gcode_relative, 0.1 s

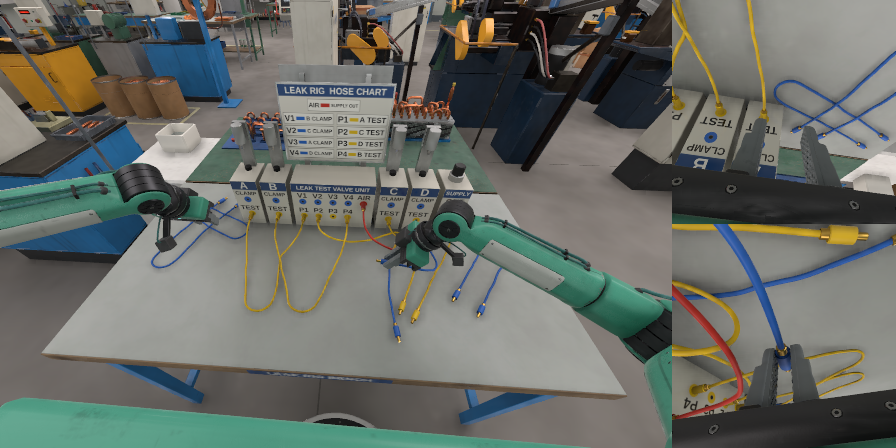R 539 -109 920, 9 50 -86, -98 17 -1, 13. L 573 376 1007, 50 -1 -87, 1 100 0, 35. Base. Camera 136 7 1461, 70 5 -71, 7 -100 0

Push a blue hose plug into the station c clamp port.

T1 G91 G1 X16.3 Y-1.8 Z4.5 A-0.3 B-0.2 C-8.5 S0.4
